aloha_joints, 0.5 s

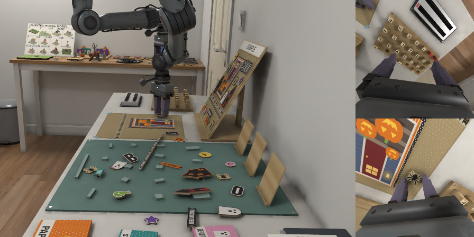R joints 27 2 -74 59 -50 -55 107, 308 44 819, 0 0 -100, -16 99 0, 39. L joints 0 0 2 101 0 -101 -2, 430 259 993, 0 0 -100, 0 100 0, 94. Torso joints 739. Base. Camera -387 -1173 1214, 52 81 -29, 85 -53 4
[-0.004, 0.000, 0.033, 1.768, -0.002, -1.765, -0.031, 1.00, 0.465, 0.030, -1.285, 1.038, -0.878, -0.966, 1.873, 0.41, 0.739, 0.000, 0.000, 0.000]

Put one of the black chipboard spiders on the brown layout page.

[-0.004, -0.001, 0.034, 1.768, -0.002, -1.765, -0.032, 1.00, 0.465, 0.030, -1.298, 1.023, -0.847, -0.945, 1.853, 0.57, 0.739, 0.000, 0.000, 0.000]
